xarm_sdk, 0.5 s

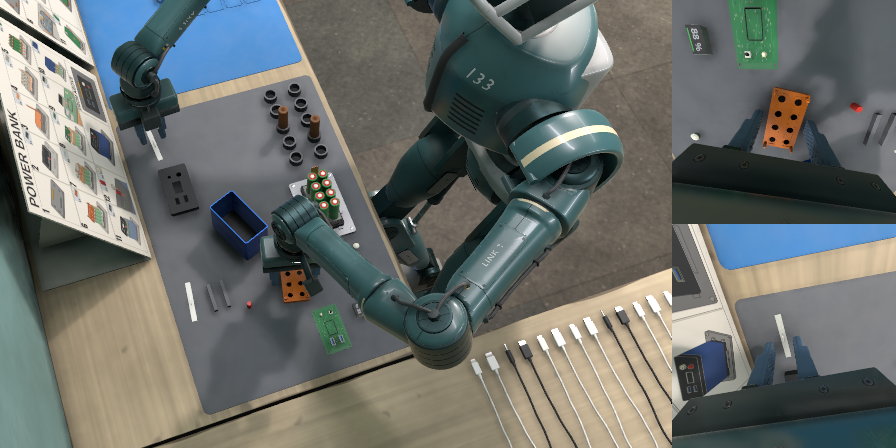R 586 -234 37, -1 -1 -100, -100 -6 1, 26. L 429 117 15, 0 1 -100, 98 -22 0, 58. Base. Camera 662 723 1432, -21 -42 -88, -93 35 6
right.set_servo_cartesian([586.2, -234.2, 37.1, 179.6, -0.3, -86.4])
right.set_gripper_position(200)
left.set_servo_cartesian([428.7, 117.3, 14.9, -179.8, -0.3, 77.2])
left.set_gripper_position(447)
base.move(0.0, 0.0, 0.0)

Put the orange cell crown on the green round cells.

right.set_servo_cartesian([586.2, -234.2, 37.0, 179.6, -0.3, -86.4])
left.set_servo_cartesian([428.6, 117.2, 15.4, -180.3, -0.5, 77.2])
left.set_gripper_position(269)
